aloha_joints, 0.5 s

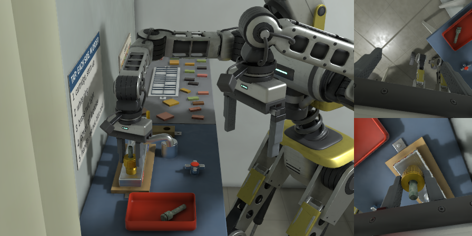R joints 96 23 -99 76 -83 84 -163, 524 -110 82, 0 0 -100, 57 -82 1, 38. L joints 127 44 -104 74 113 -109 30, 477 292 316, 0 0 -100, 0 -100 0, 110. Torso joints 336. Base. Camera 1023 858 728, -50 -75 -43, -83 56 0
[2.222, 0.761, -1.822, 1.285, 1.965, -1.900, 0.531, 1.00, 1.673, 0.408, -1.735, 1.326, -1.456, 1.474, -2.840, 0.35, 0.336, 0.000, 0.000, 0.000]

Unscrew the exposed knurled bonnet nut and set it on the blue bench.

[2.224, 0.760, -1.821, 1.284, 1.966, -1.902, 0.531, 1.00, 1.824, 0.390, -1.692, 1.288, -1.343, 1.621, -2.757, 0.00, 0.336, 0.000, 0.000, 0.000]
